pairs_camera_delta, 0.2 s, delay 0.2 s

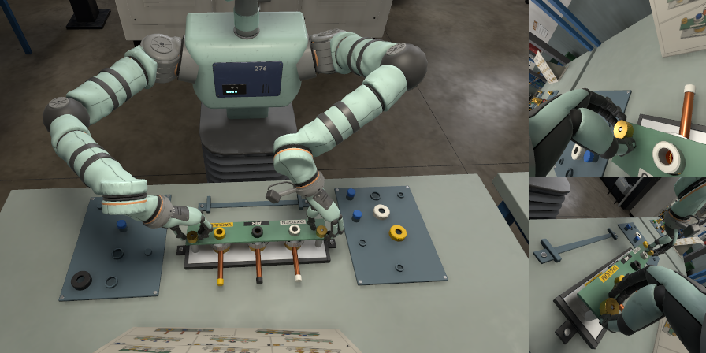R -160 128 799, -2 66 75, 98 -14 16, 24, tips 13 21 104, 20 57 105, 6 58 105. L 127 122 819, -3 66 75, -85 -41 33, 25, tips 13 -21 104, 20 -58 105, 5 -58 105. Base. Camera 771, 2 -66 -75

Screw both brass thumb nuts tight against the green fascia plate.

R: position x=+2 y=+0 z=+0 rotation rx=+0.8 ry=-9.5 rz=-10.8 grip=-18 thumb thumb_x=+0 thumb_y=+8 thumb_z=-2 index index_x=-1 index_y=-5 index_z=-1 middle middle_x=+0 middle_y=-4 middle_z=-1 | L: position x=+0 y=-2 z=-1 rotation rx=+0.5 ry=-8.8 rz=-11.3 grip=-7 thumb thumb_x=+0 thumb_y=-3 thumb_z=+0 index index_x=+0 index_y=+5 index_z=+0 middle middle_x=+0 middle_y=+1 middle_z=+0 | base forward=+0 left=+0 turn_left=+0.0
